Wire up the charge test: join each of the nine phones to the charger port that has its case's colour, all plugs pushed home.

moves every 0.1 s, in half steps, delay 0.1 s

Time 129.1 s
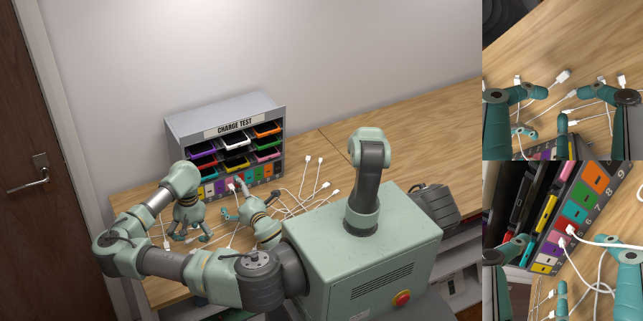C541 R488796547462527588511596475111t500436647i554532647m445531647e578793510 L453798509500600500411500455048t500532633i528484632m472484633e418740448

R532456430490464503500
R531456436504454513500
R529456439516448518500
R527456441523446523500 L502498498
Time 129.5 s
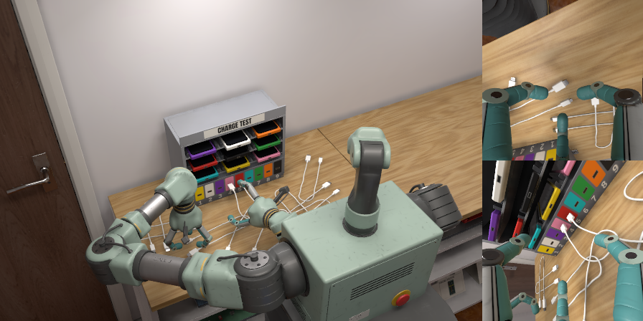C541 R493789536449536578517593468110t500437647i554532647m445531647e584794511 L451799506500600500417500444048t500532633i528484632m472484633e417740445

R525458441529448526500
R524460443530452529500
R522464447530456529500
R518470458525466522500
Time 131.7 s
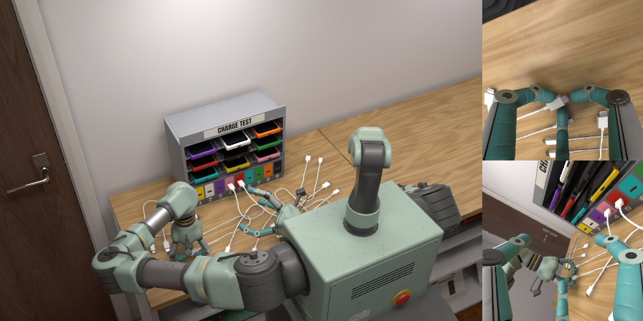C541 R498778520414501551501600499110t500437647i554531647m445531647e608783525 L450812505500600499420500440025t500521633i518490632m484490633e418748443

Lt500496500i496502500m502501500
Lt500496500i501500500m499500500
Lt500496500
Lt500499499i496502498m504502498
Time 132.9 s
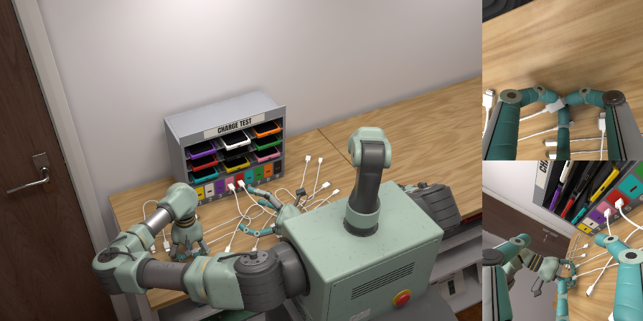C541 R498778520414501551501600499110t500437647i554531647m445531647e608783525 L450813505500600499420500440016t500515631i516493632m486494632e418748443

Rm510495500 L502474498
Rt500509500i490494500m510495500 L506454503500504500500
Rt500504500i490494500m510494500 L511436508500514500500
Rt500503500i490494500m510494500 L526428518500532500500
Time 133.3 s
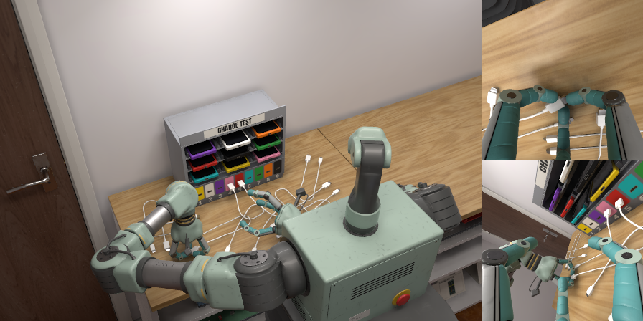C541 R498778520414501551501600499086t500449647i544525647m456526647e608783525 L451809505500600500420500441016t500515631i516493632m486494633e418745444

Rt500504500i490494500m510494500 L544430531500554500500i492500496m509501495
Rt500509500i489494500m510494500 L561440543500576500500t500500499
Rt500512500i490494500m511494500 L573448555500592500500t500501500e539494582
R497508495t500512500i495497500m505497500 L580454560500600500500i491501495e548504588
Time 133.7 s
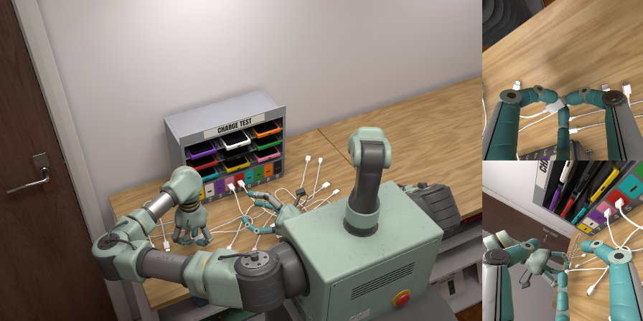C541 R498778520414501551501600499067t500454647i534519647m466520647e608783525 L456799509501600499408500461016t500515631i516492632m486494633e419741450

R489520492t500512500i496498500m505497500 L582456560500604500500t500498499i493502496m507502496
R476538486t500509497i487492495m513492495 L581458558500600500500i492503496m508503496
R468550483t500503500i498499500m502498500 L575460553502594498500t500497498i492503495m509503495
R466550481t500508498i491495497m509494497 L561468543502576498500t500496498i491504494m510503494
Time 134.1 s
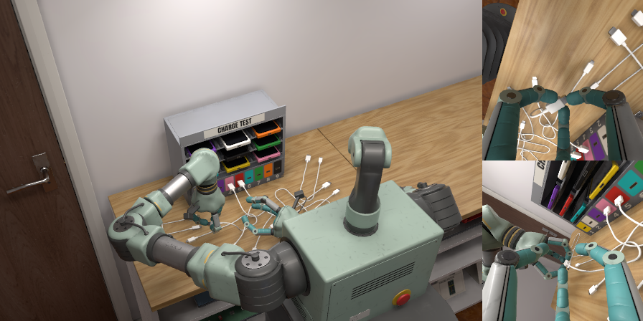C541 R496781519414501551501600499045t500468646i526515646m475515646e607785523 L468793519500600499401500515017t500515631i516492632m486494633e426741463

R474542484t500517494i482490491m518490491 L544476531502556498500
R484526488t500500501i504502501m496502501 L526484518500534500500
L513490508500516500500t500497498i490503494
hold
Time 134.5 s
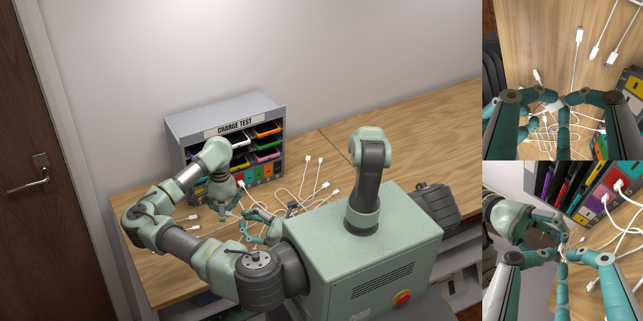C541 R491788517414501551501600499016t500480642i512507641m488507641e603788520 L476789525501600499413501548016t500514631i516493632m486494633e432740471

R500498498m493504502
hold
hold
R487494508499500496500t500504500i497498500m503498500
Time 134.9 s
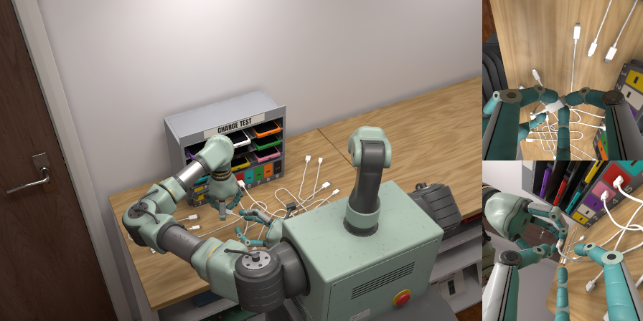C541 R491789517414501551501600499043t500470647i526514646m474515646e603789520 L476788526501600499414501551016t500514631i516493632m486494633e433740472

R473492516495498491500t500505500i496498500m504498500 Li490502495
R460490525493498489500t500505500m504498500
R458492524493498489500t500505500i496498500m504498500
R463496521t500505500i496498500m504498500e465476521
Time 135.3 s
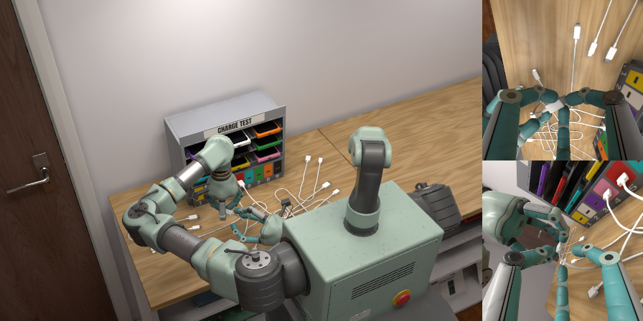C541 R487788519414506551505600497035t500475647i522513646m478513646e600787521 L476789526501600499414501551016t500514631i516493632m486494633e433740472

R471498516t500505500m504498500e471482516
R480498511t500505500i496498500m504498500
R489500507t500505500i496498500m504498500
R493496503t500505500i496498500m504498500 Lt500498499i489501495
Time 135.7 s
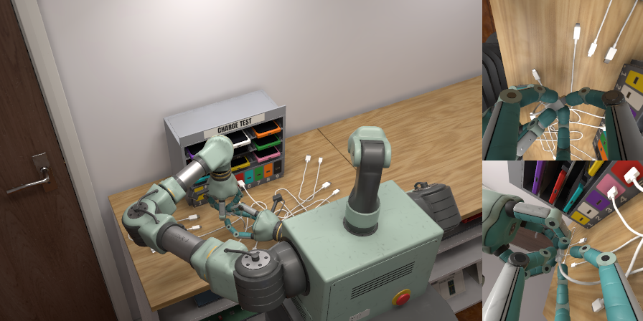C541 R482788522414508550507600496025t500481647i518511646m482510646e595784524 L476789525501600499414501551016t500514631i516493632m486494633e433740472

Rt500505500i496498500m504498500
Rt500501500i496498500m504498500 Li489501494
Rt500499500i496498500m504497500 Lt500500499i492500496m508502495
Ri496498500m504497500
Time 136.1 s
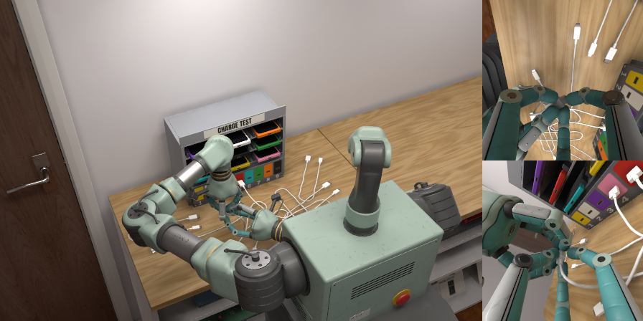C541 R481788523414508550507600496015t500484647i513508646m487508647e594784524 L476789525501600499414501551016t500514631i516493633m486494633e433740472

Ri496497500m504497500
Ri496497500m505498500 Lt500499500
R502498498i498498500m501500500
Rt500514493i484491489m516491489 Lt500499500m508500496
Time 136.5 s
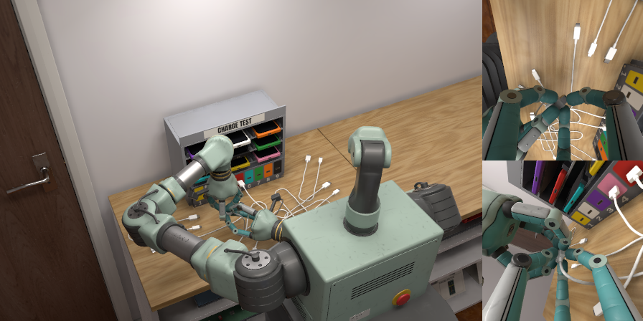C541 R481788523414509550507600496012t500483647i510506647m490506647e594784524 L476788525501600499414501551016t500515631i516492633m486495632e433740472

Rt500526484i471483475m529483475
Rt500534476i465479463m536478462
Rt500531479i471481471m530480470 Li494503496m507501496
Rt500525484i474483476m526483475
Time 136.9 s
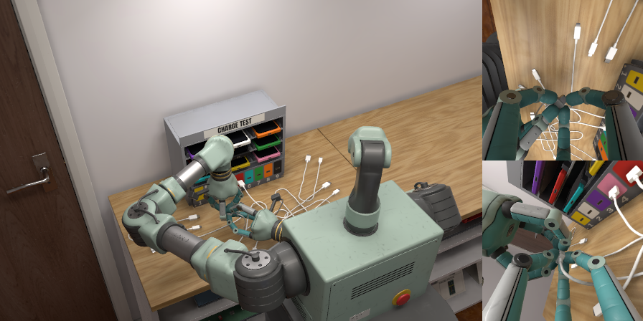C541 R481788523414508550507600496003t500487645i505505644m495505644e594784524 L476789525501600499414501551016t500514631i516491633m486495633e433740472

hold
Rt500528481i471481471m530480470 L500496498i495503497m506501497
Rt500527483i473482474m528481473 L498488500i498501499m502500499
R502498498500502500500t500530480i470480469m531480468 L490480499t500501500i501500500m499500500
R501500504498508498500t500527483i473482474m528481473 L473468494t500502500i502499500m498499500
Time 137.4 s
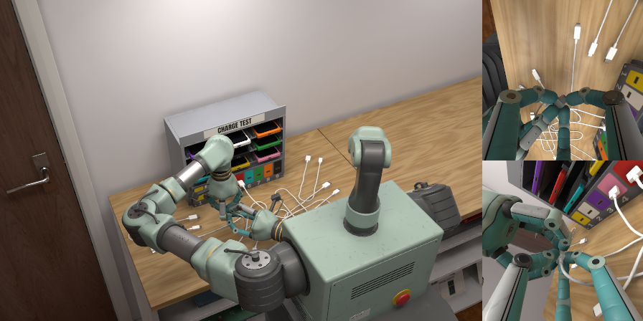C541 R481788523414508550507600496003t500487645i505505644m495505644e594784524 L476788525501600499414501551016t500514631i516492633m486495633e433740472

R500506514496516497500t500526483 L454460485500504500500t500504500i503498500m497498500
R497512534495530495500t500525484i474483476m526482475 L437466477500516500500t500505500i505497500m496497499
R495520548493544493500 L429478472500530500500t500513501i511493500m489492500
R493524562495558493500 L441498473500554500500t500514503m489492500e479528463
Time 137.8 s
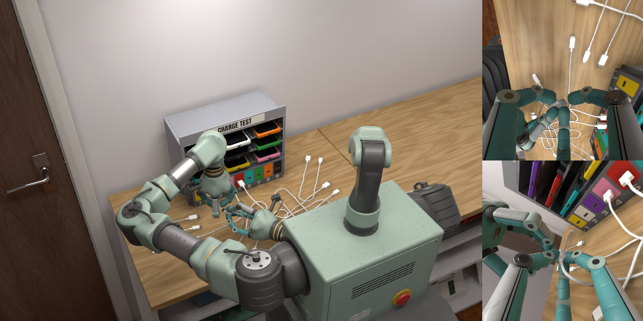C541 R481789525418510556508599494003t500487645i505505644m495506644e593786522 L470783524500600500415501552022t500518631i518490633m483493633e429736468

R494530570497564495500 L456514482500576500500m492493500
R493532574500566498500t500526483i473482474m528481473 L473522488502594500500t500505501i503498500
R491532576504560501500t500530480i470480469m531479468 L483528493502602500500
R488530573504546503500t500532476i467478463m534478462 L487528494502602502500
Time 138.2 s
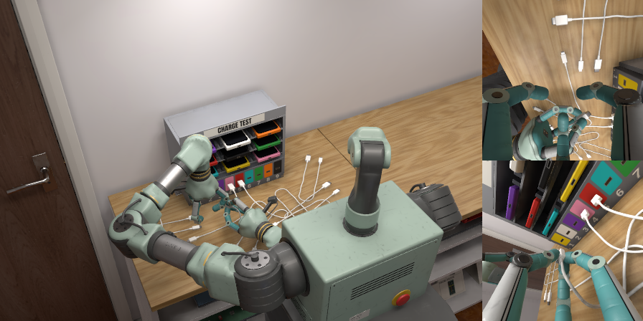C541 R480794536440514579508599489003t500487645i505505644m495506644e582793511 L462785521501600500438501579047t500531633i528484633m473485633e426741463

R482528568504532503500t500534474i466478460m535477459 L490526497502596502500
R484522556t500532477i467479464m533478463 L492520497500578502500e517550496
R486514542t500527482i472481472m529481471 L496514497500558500500e514538498
R492506525t500524485i475482477m526482476 L498508498500534500500
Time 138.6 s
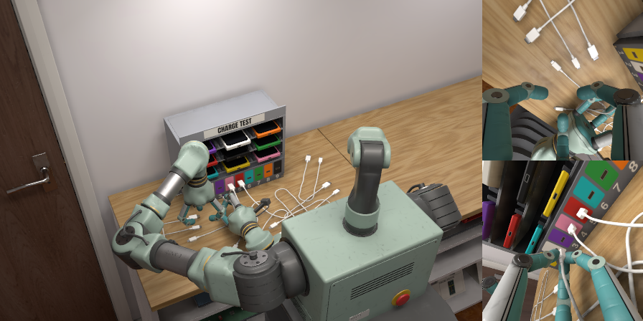C541 R478799548458512590505599489003t500487645i505506644m495506644e572794506 L460789520500600500486500599048t500532633i528484633m472485633e428749461

Ri474482476
hold
hold
hold
